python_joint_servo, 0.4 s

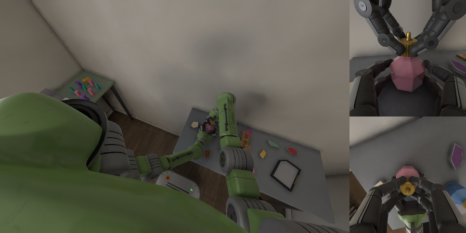R joints -16 10 51 34 39 -116 163, 561 -60 92, 0 0 -100, -31 -95 0, 4, tips 19 -9 145, 18 10 145, -18 11 145, -18 -10 145. L joints -41 -5 17 53 62 35 20, 558 -60 31, 95 -20 -22, -21 -98 0, 61, tips 19 39 146, 18 -37 146, -18 -39 146, -18 38 146. Torso joints 748. Base. Camera 97 27 820, 48 21 -85, 40 -92 0
right.servo_j([-0.278, 0.168, 0.884, 0.599, 0.679, -2.028, 2.842])
right.gripper.move(0.004)
right.move_thumb(0.019, -0.009, 0.145)
right.move_index(0.018, 0.010, 0.145)
right.move_middle(-0.018, 0.011, 0.145)
right.move_ring(-0.018, -0.010, 0.145)
left.servo_j([-0.717, -0.094, 0.297, 0.930, 1.085, 0.609, 0.347])
left.gripper.move(0.061)
left.move_thumb(0.019, 0.039, 0.146)
left.move_index(0.018, -0.037, 0.146)
left.move_middle(-0.018, -0.039, 0.146)
left.move_ring(-0.018, 0.038, 0.146)
torso.move(0.748)
base.move(0.000, 0.000, 0.000)

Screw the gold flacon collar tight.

right.servo_j([-0.281, 0.167, 0.884, 0.604, 0.673, -2.033, 2.811])
right.gripper.move(0.018)
right.move_thumb(0.018, -0.019, 0.147)
right.move_index(0.018, 0.019, 0.147)
right.move_middle(-0.018, 0.019, 0.147)
right.move_ring(-0.018, -0.018, 0.147)
left.servo_j([-0.720, -0.094, 0.297, 0.929, 1.082, 0.614, 0.345])
left.gripper.move(0.046)
left.move_thumb(0.018, 0.006, 0.137)
left.move_index(0.018, 0.007, 0.129)
left.move_middle(-0.018, 0.007, 0.129)
left.move_ring(-0.018, -0.008, 0.129)
